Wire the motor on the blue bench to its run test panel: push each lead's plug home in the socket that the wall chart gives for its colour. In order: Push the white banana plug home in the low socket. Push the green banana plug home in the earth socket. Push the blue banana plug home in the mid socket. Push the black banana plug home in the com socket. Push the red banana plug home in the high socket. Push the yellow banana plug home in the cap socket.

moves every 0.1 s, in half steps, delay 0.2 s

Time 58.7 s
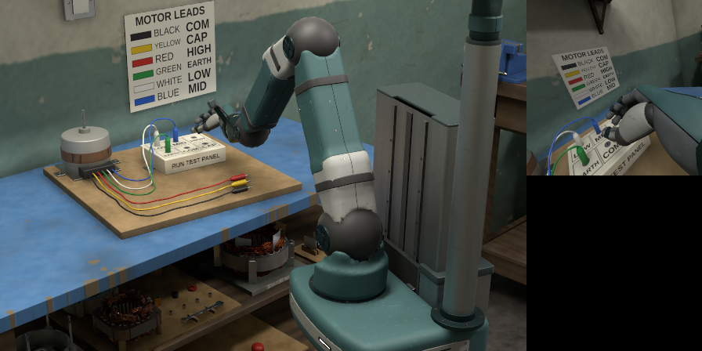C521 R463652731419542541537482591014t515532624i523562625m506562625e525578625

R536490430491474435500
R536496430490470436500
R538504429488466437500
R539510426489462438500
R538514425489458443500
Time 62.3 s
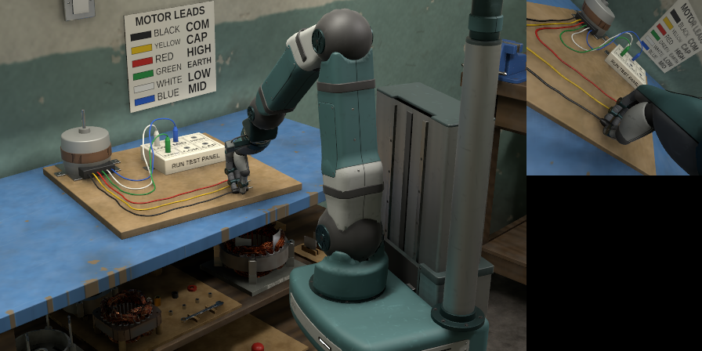C521 R489673690502600501453500588006t515536624i524556625m506558625e536570601

R502444499503514514500
R501426502506520520500
R492422515506530530500
R481432532507536541500
R472456550509540549500
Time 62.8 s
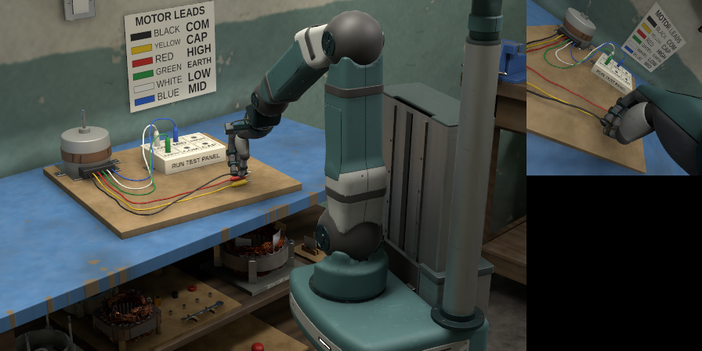C521 R488661690490599505465492593006t515536624i524556625m506558625e540569593

R464480561510540555500
R459492566508538561500
R458496568508534563500
R458498568509530565500
R458500568508526568500
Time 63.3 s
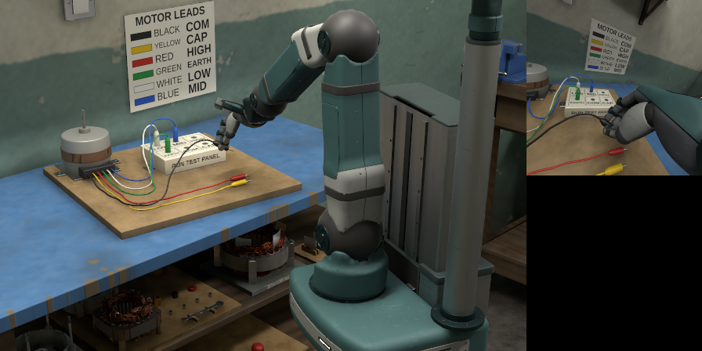C521 R478652705449583522507479597006t515536624i524556625m506558625e538569597

R457500569506524569500
R457502569504518570500
R455502570505514572500
R457506569504510570500
R465522558503506559500
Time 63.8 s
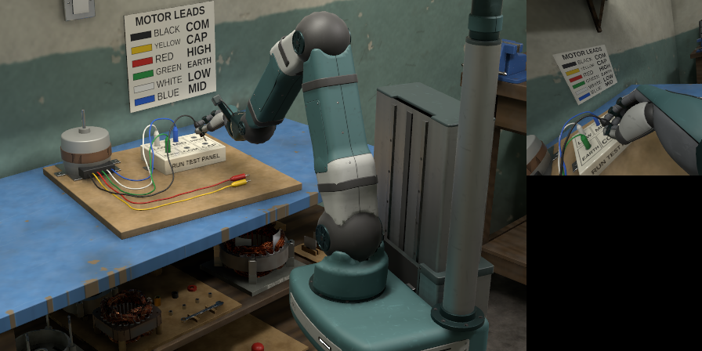C521 R465649724417540540539490592006t515536624i524556625m506558625e529574616

R473536545503504546500
R486540525502502526500
R496534509501500511500
R502520499
R502510499
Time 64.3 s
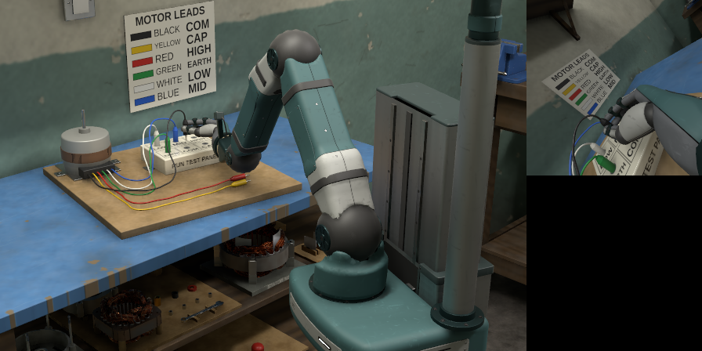C521 R457655736410503543543505590006t515536624i524556625m506558625e517586637

Rt504524490i497487495m499488494
hold
hold
R502500499497500499500
R502502499493500499500
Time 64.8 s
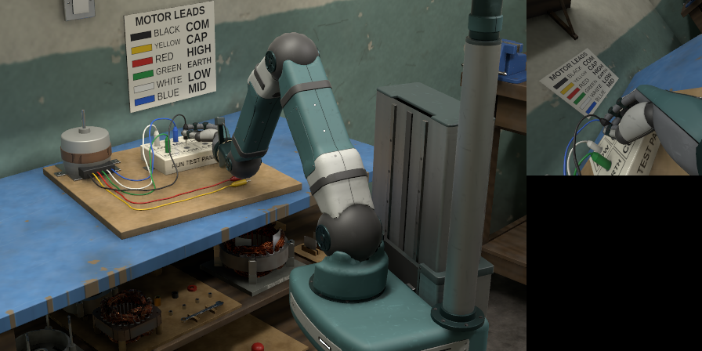C521 R457657736410503543544505590006t515536624i525556625m505557625e516588639

hold
R500502500
R500506500
R500508500
R500508500
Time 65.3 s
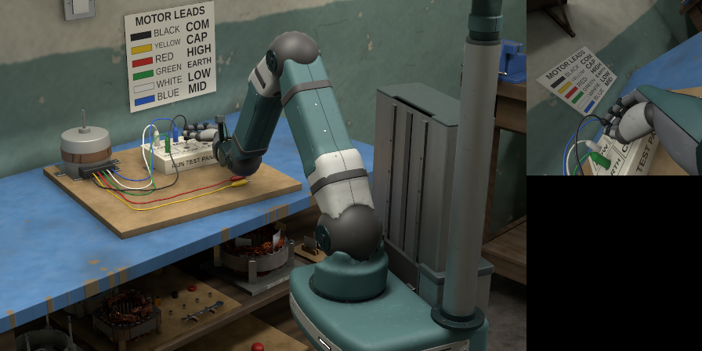C521 R457657736410504543544508590006t515536624i525556625m505557625e517587638

R500508500
R500514500
R500518500
R499516498
hold
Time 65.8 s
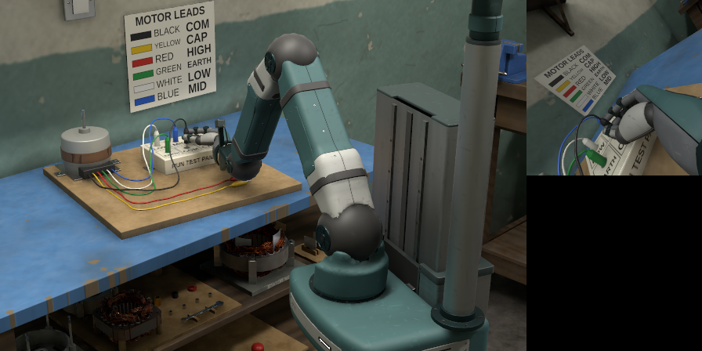C521 R457660736410504543544507590006t515536624i525556625m505557625e516588639

hold
Rt502524490i496486494
Rt501518494i497489496m500491496
R500502500t500506498i499496499m500497499
R500498500t500499500i501501500m500501500
